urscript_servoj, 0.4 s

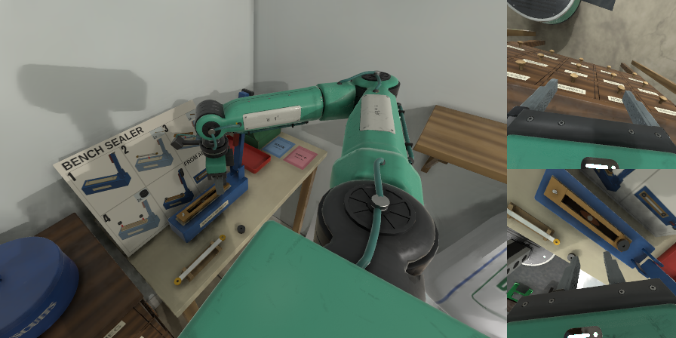R joints 84 80 -91 124 -94 85 2, 444 -400 142, -1 0 -100, 66 -75 -1, 40. L joints 7 85 -11 130 84 -90 41, 396 421 148, 0 0 -100, 0 100 0, 110. Torso joints 633. Base. Head -56 43. Camera 110 -69 630, 40 -61 -68, -83 -56 1
servoj([1.4724, 1.4044, -1.5815, 2.1674, -1.6457, 1.4906, 0.0386]) # right
rq_move(163) # right
servoj([0.1200, 1.4911, -0.1841, 2.2747, 1.4664, -1.5691, 0.7150]) # left
rq_move(0) # left
set_torso([0.633])
set_base([0.000, 0.000, 0.0000])
set_head([-0.9788, 0.7444])

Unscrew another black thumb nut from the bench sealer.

servoj([1.4543, 1.4005, -1.5592, 1.9998, -1.6372, 1.4863, 0.1662]) # right
servoj([0.1178, 1.4938, -0.1833, 2.2750, 1.4675, -1.5661, 0.7150]) # left
set_base([0.000, 0.000, -0.0001])
set_head([-0.9773, 0.7447])
